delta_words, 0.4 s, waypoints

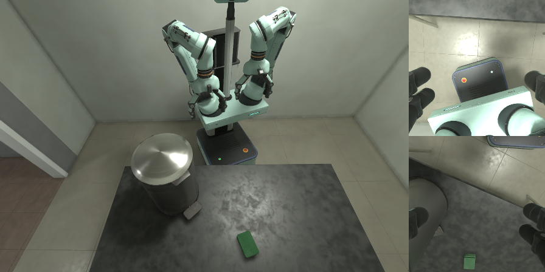R -12 578 647, 3 100 -9, 94 0 34, 121, tips 0 -74 177, 15 69 178, -15 69 178. L 209 565 739, 1 100 -10, -99 0 -11, 120, tips 0 74 177, 15 -69 178, -15 -69 178. Camera 968, -4 76 65, 100 5 0

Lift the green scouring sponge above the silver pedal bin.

R right 40 down 40 near 82 tipnear 5 tipright 2 close 3t500502501i500498500m500498500 L left 3 down 44 near 45 tipnear 5 cw 12 tipright 1 close 26t500489500i500517500m500517500
